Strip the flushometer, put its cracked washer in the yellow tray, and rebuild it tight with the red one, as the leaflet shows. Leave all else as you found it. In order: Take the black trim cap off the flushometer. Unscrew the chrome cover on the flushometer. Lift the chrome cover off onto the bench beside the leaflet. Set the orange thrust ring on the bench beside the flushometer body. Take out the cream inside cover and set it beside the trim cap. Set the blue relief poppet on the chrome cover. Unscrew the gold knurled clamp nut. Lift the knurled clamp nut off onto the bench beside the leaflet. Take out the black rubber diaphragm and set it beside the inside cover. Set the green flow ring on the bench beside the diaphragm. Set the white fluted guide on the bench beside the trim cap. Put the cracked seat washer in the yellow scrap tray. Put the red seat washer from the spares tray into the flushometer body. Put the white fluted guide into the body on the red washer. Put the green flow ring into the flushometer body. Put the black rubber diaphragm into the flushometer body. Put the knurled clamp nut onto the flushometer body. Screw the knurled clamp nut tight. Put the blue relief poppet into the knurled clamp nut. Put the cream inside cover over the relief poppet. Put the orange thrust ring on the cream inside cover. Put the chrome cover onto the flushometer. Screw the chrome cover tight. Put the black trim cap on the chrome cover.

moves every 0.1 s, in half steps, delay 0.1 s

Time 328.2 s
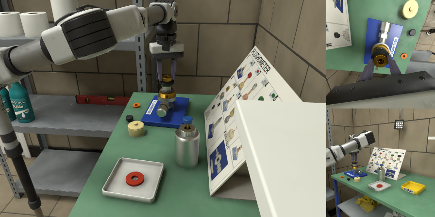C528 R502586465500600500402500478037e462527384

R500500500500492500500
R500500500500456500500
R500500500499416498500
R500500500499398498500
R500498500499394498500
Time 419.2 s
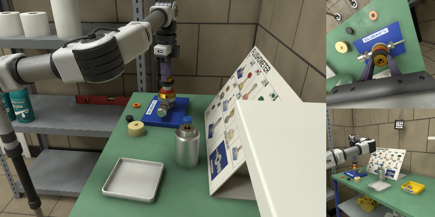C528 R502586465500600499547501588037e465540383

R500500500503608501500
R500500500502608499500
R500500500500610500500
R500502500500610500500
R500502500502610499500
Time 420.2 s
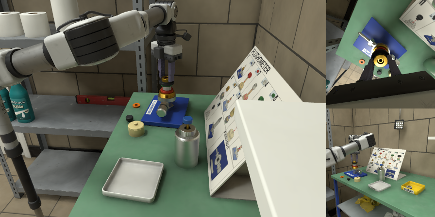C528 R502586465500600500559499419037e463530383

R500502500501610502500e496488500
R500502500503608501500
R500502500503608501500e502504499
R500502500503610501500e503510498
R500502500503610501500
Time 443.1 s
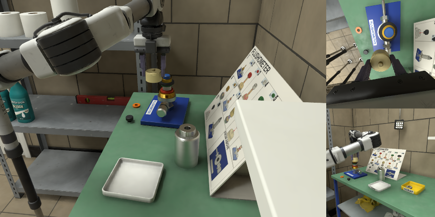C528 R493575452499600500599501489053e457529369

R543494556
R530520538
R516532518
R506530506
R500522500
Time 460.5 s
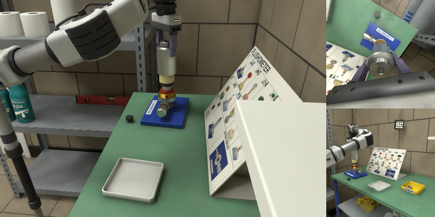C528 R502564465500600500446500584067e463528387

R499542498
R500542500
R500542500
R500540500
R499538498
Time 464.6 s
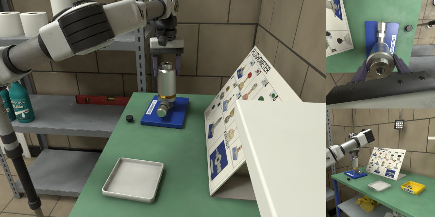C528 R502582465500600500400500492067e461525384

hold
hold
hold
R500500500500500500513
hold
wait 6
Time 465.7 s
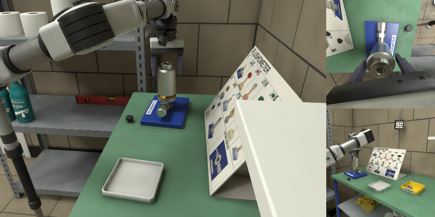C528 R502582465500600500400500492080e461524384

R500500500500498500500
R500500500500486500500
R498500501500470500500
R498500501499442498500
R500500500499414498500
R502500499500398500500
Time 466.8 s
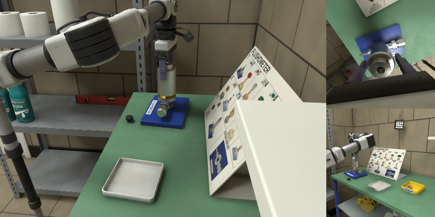C528 R502582465500600500481500402080e463531384

R500500500499396498500
R500500500499396498500
R500500500499396498500
R500500500499396498500
R500500500497394499500
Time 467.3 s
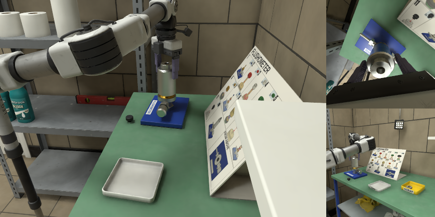C528 R502582465500600500570500429080e464536383

R500500500498394501500
R500500500500396500500
R502500499500396500500
R500500500499396498500
R498500501499394498500e500498500
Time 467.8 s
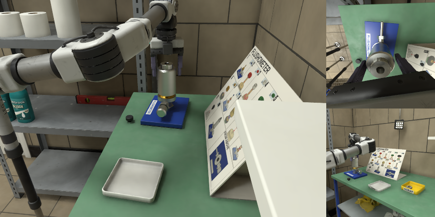C528 R502582465500600500598500519080e465539384

R500500500499394498500e498488501
R500500500500396500500
R500500500498396501500
R500500500497396499500
R500500500499396498500
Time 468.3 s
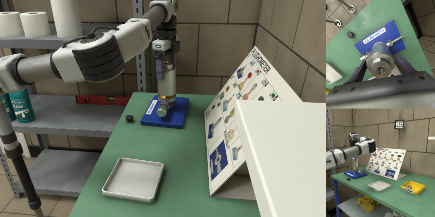C528 R502582465500600499540501592080e465539384

R500500500500394500500e498496497
R502500499500394500500e496484498
R500500500499398498500
R500500500499430498500
hold
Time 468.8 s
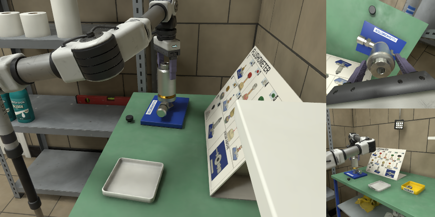C528 R502582465500600500455500589080e465539383

R500500500
R500500500500500500476
hold
hold
hold
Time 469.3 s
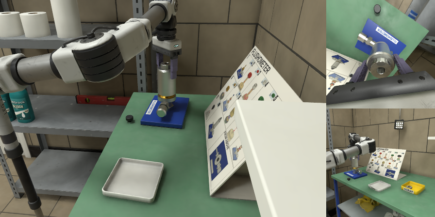C528 R502582465500600500444500583067e465539384

R500500500500504500500
R500500500500536500500
R500500500501578502500
R500500500501604502500
R500500500501610502500
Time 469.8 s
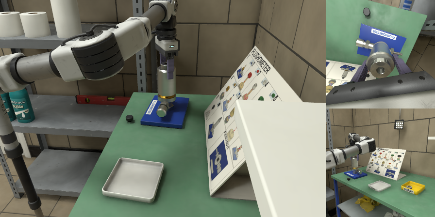C528 R502582465501600499479501598067e465538384

R500502500501608502500
R500502500503608501500
R500502500503608501500
R498502501503610501500
R498502501504610500500
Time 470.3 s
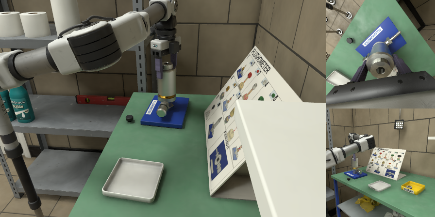C528 R502582465500600498572501569067e464533384

R498502501504608500500
R500502500504608500500
R500502500503608498500
R500502500503610498500
R498502501502610499500
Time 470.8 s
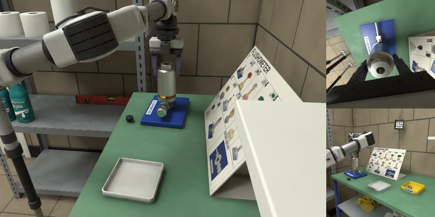C528 R502582465499600499597500475067e462529384

R498502501502608499500e498498497
R500502500502608499500e502508496
R500502500502608499500
R500502500502608499500e501502497
R498502501502608499500e502508496
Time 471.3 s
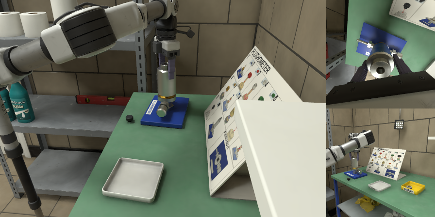C528 R502582465500600499530499405067e461526384

R498502501502610499500
R498502501502610499500e500504496
R500502500502608499500e502510496
R500502500502608499500
R498502501502608499500e500502496
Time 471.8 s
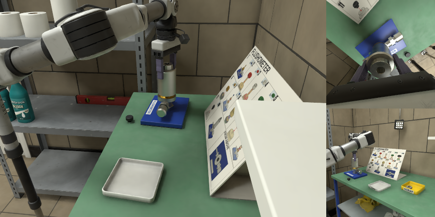C528 R502582465500600499435499424067e462527384

R498502501502610499500e501508495
R498502501503606498500
R498502501503572498500
R500502500502530499500
hold
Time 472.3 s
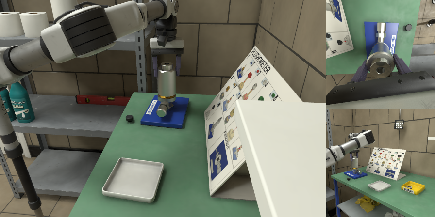C528 R502582465499600499400499496067e461526385

hold
R498502501502498499512
hold
hold
hold
R502498499502494499500
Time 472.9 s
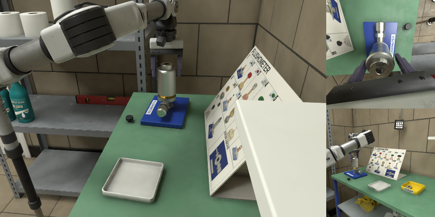C528 R502583465499600499400499497079e461526384

R502498499502478499500
R500498500499456498500
R500498500499426498500
R501500502500404500500
R500500500500394500500
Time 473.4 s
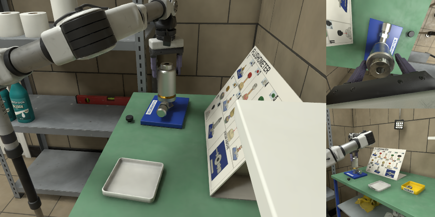C528 R502582465500600500406500465079e462527384

R500500500499394498500
R500500500499394498500
R500500500497394499500
R500500500499394498500
R500500500499394498500
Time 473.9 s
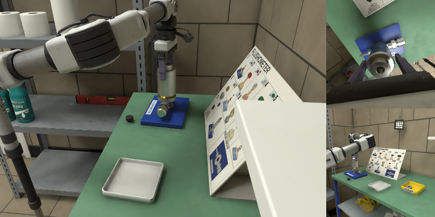C528 R502582465500600500477500403079e463533384

R500500500499394498500
R500500500500394500500
R500502500498394501500e505522501
R500500500497394499500
R500500500499394498500
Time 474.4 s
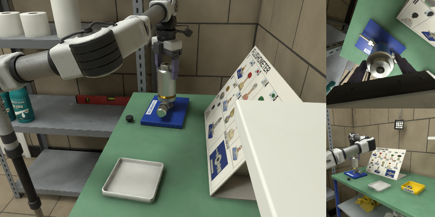C528 R502582465500600500569500427079e465537384

R500500500499394498500
R500500500500394500500
R500500500500394500500
R500500500499394498500e497488499
R500500500499394498500
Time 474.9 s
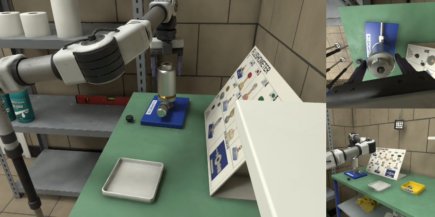C528 R502582465500600500598500517079e465541384

R500500500497394499500
R500500500498394501500
R500500500500394500500
R500500500499394498500e499496498
R500500500499394498500e496484498
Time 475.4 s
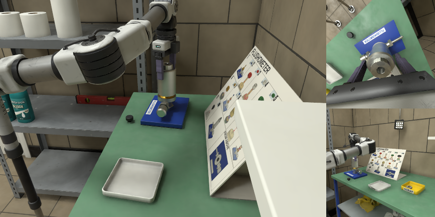C528 R502582465500600500540500592079e466541384

R500500500497394499500
R502500499498394501500
R500500500500410500500
R500500500500450500500
hold
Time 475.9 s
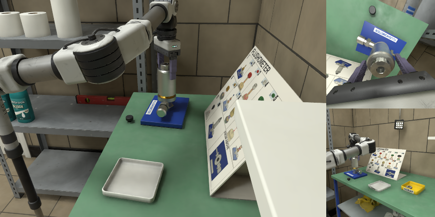C528 R502582465500600500449500586079e465541384

hold
R500500500500500500476
hold
hold
hold
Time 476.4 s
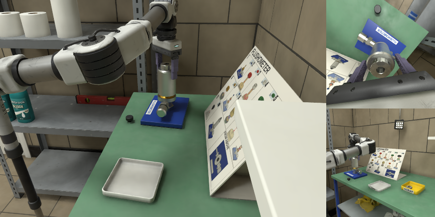C528 R502582465500600500443500582078e466541384

hold
hold
R500500500500518500500
R500500500500560500500
R500502500500594500500
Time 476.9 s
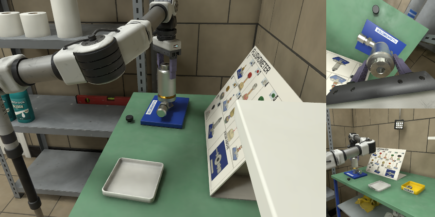C528 R502582465500600500452500588067e465541384

R500502500500606500500
R500502500501608502500
R500502500503608501500
R500502500503608501500
R500502500503610501500
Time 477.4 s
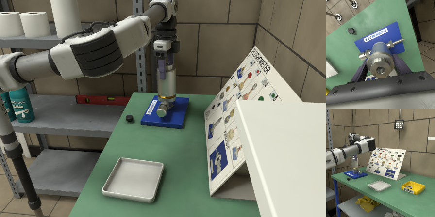C528 R502582465500600499547501588067e465537384

R500502500503610501500
R500502500502608499500
R500502500502608499500
R500502500502610499500
R500502500502610499500
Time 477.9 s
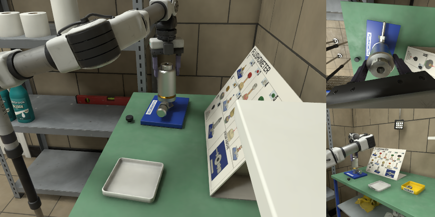C528 R502582465500600499600500507067e463532384

R500502500502608499500
R500502500500608500500
R498502501500608500500
R500502500501608502500e500500500
R498502501503610501500e502506499
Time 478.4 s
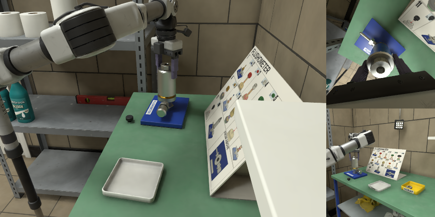C528 R502582465500600499558499419067e461526384

R498502501503610501500
R498502501503608501500e502506496
R498502501503608501500
R498502501503608501500e499498498
R498502501503608501500e502512496
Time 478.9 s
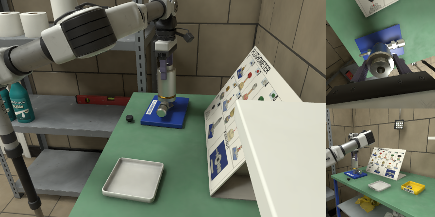C528 R502582465500600499462499408067e462526384

R498502501504610500500
R498502501504610500500e497496495
R498502501502608499500
R498502501502592499500
R498502501502550499500
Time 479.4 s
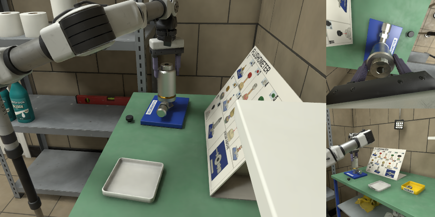C528 R502582465500600499402499482067e461525385

R498502501502516499500
hold
hold
R500500500500500500500
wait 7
R500500500500500500512
hold
hold
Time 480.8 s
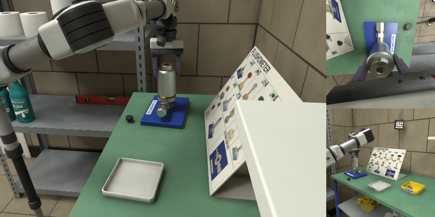C528 R502582465499600499400499497067e460524385

hold
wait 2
R500500500500498500500
R500500500502484499500
R500500500502466499500
R500500500499436498500
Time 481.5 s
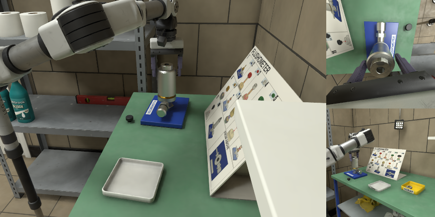C528 R502582465500600500400500492079e460524384

R500500500499410498500
R498500501500398500500
R500500500497394499500
R500500500499394498500
R500500500499394498500
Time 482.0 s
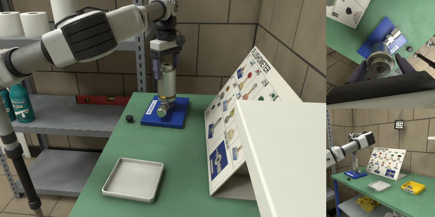C528 R502582465500600500436500423079e462529384

R500500500500394500500
R500500500498394501500
R500500500499394498500
R500500500499394498500
R502500499499394498500
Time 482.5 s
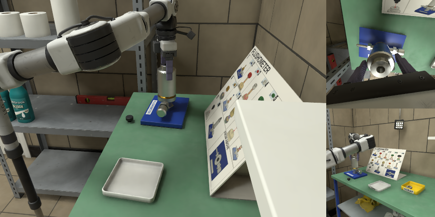C528 R502582465500600500519500402079e464534383

R500500500500394500500
R500500500500396500500
R500500500499396498500
R500500500499394498500
R500500500497394499500
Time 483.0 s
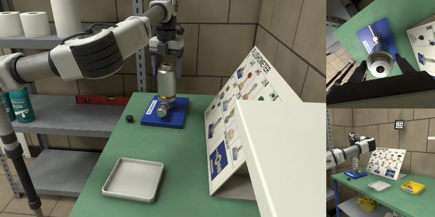C528 R502582465500600500596500470079e465538383

R500500500497394499500
R500500500500394500500
R500500500500394500500e498496497
R500500500499394498500
R500500500499394498500
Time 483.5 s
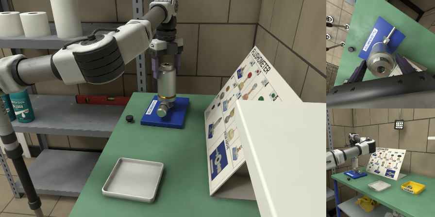C528 R502582465500600500577500563079e465540384

R500500500498394501500
R500500500498396501500
R500500500499396498500e500500500
R500500500499394498500e496484498
R500500500499398498500
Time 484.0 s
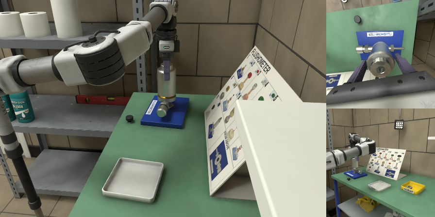C528 R502582465500600500490500600079e465541384

R500500500500434500500
R500500500500474500500
hold
R500500500500500500477
hold
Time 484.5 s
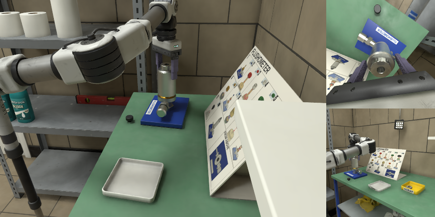C528 R502582465500600500444500583079e465540384

hold
hold
hold
hold
R500500500500506500500
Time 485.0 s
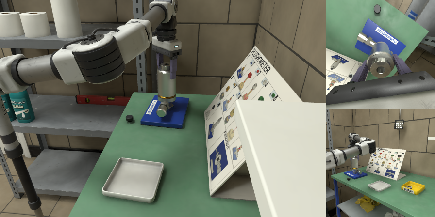C528 R502582465500600500444500583067e465540384

R500500500500538500500
R500500500500576500500
R500500500500596500500
R500500500501600502500
R500502500501600502500
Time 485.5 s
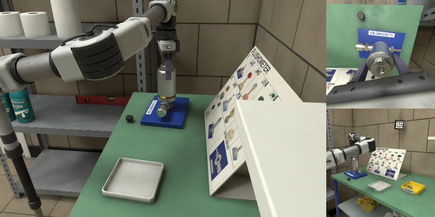C528 R502582465500600499497501600067e465538384

R500502500501600502500
R500502500503600501500
R500502500503598501500
R500502500503598501500
R500502500503600501500e492476498
